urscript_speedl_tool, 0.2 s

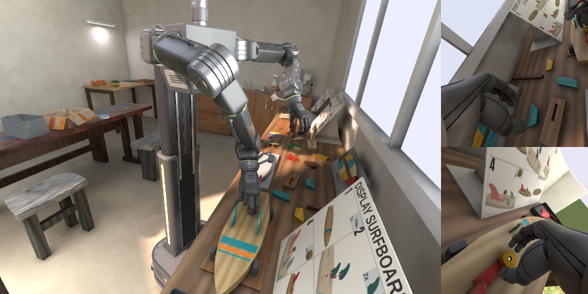R 111 443 566, 0 100 0, -2 0 -100, 34, tips 13 16 104, 20 62 105, 5 63 106, -9 34 55, -18 33 49. L 326 287 867, 0 100 0, -41 0 91, 30, tips 12 -17 104, 17 -60 105, 3 -61 105, -11 -61 102, -23 -63 92. Base. Camera 517, 1 39 92, 100 -2 0

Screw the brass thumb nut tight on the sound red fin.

speedl(in_tool([-0.001, 0.000, 0.024, -0.01, 0.01, -0.70]), a=5) # right
rq_move(148) # right
set_thumb([0.000, 0.000, 0.000]) # right
set_index([0.000, 0.000, 0.000]) # right
set_middle([0.000, 0.000, 0.000]) # right
set_ring([0.000, 0.000, 0.000]) # right
set_little([0.000, 0.000, 0.000]) # right
speedl(in_tool([0.000, 0.000, 0.000, 0.00, 0.00, 0.00]), a=5) # left
rq_move(159) # left
set_thumb([0.000, 0.000, 0.000]) # left
set_index([0.000, 0.000, 0.000]) # left
set_middle([0.000, 0.000, 0.000]) # left
set_ring([0.000, 0.000, 0.000]) # left
set_little([0.000, 0.000, 0.000]) # left
set_base([0.000, 0.000, 0.00])
